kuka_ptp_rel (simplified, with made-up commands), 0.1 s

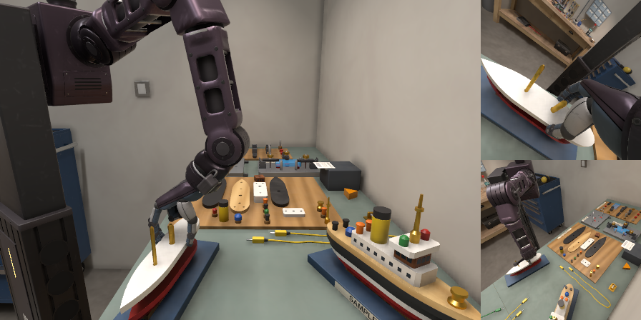R joints 31 107 -117 95 -33 49 3, -19 -457 89, -5 0 -100, -39 92 2, 44, tips 13 11 104, 20 68 105, 5 68 105, -9 36 47, -18 35 43. Torso joints 806. Base. Camera -312 -830 357, 77 58 -26, 60 -80 -1

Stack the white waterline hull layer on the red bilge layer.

PTP_REL {A1 -0.54, A2 -1.07, A3 0.27, A4 -0.41, A5 -0.50, A6 -0.49, A7 1.34}
GRIP(29.7)
